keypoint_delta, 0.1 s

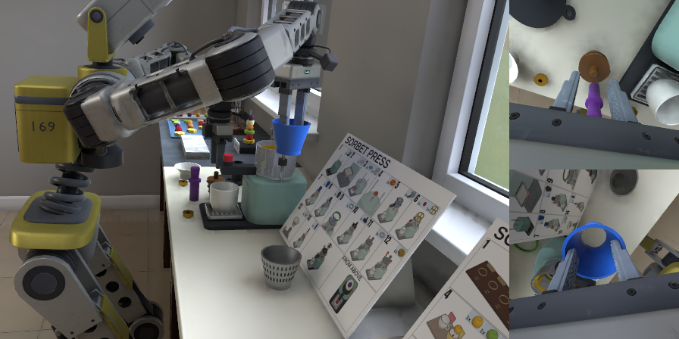R 92 188 943, 0 100 0, -61 -1 -79, 46. L -81 389 1284, 0 100 0, 38 0 -92, 40. Base. Camera 497, 2 30 95, 100 -8 0

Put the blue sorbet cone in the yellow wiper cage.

R496490550504500504498500496 L500503500 B500500500
